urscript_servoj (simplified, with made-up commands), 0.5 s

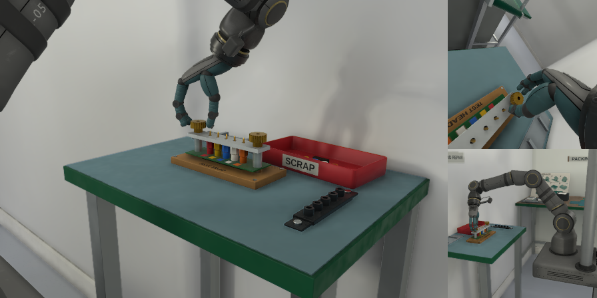R joints 3 32 13 74 30 81 -103, 492 147 74, 0 0 -100, -26 97 0, 33, tips 13 16 105, 20 63 106, 5 62 105. Torso joints 386. Base. Camera 39 -319 206, 72 64 -27, 67 -74 0
servoj([0.0510, 0.5563, 0.2215, 1.2949, 0.5302, 1.4099, -1.8047])
rq_move(150)
set_thumb([0.013, 0.016, 0.105])
set_index([0.020, 0.063, 0.106])
set_middle([0.005, 0.062, 0.105])
set_torso([0.386])
set_base([0.000, 0.000, 0.0000])

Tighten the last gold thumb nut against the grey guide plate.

servoj([0.0505, 0.5602, 0.2220, 1.2912, 0.5309, 1.4123, -1.8033])
rq_move(186)
set_thumb([0.013, 0.022, 0.105])
set_index([0.020, 0.057, 0.106])
set_middle([0.005, 0.057, 0.105])
